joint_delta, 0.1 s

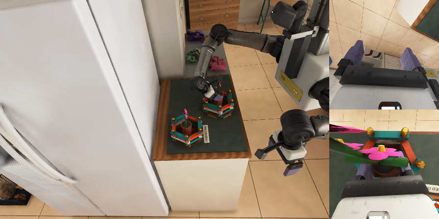R joints 110 20 -127 88 -32 91 47, 451 -116 125, -71 -1 -71, -1 100 0, 58. L joints -12 122 23 96 122 -94 18, 429 475 347, 0 0 -100, 0 -100 0, 94. Torso joints 527. Base. Camera 778 807 1036, 1 -70 -71, -98 15 -15

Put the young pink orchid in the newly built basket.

R471506519495474499510496 L500500500500500501500500
